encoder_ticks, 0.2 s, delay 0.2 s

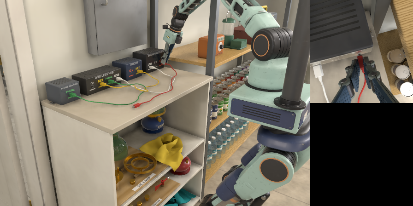R joints 29 54 1 64 12 45 -36, 683 -301 906, 34 0 -94, 0 -100 0, 11. Torso joints 348. Base. Camera -238 1017 1315, 55 -74 -39, -80 -60 0
2375,2664,2057,2781,2189,2556,1642,11,348,0,0,2048

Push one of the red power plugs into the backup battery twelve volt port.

2370,2686,2060,2748,2195,2542,1649,0,348,0,0,2048
